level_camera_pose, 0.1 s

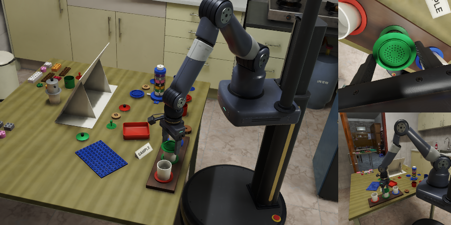R 58 946 1144, 0 100 0, -55 0 83, 75. Base. Camera 1813, 3 57 82, 100 -5 0
R515737536500600500445500583075 B500500500

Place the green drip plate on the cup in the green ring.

R515737536500600500444500583097
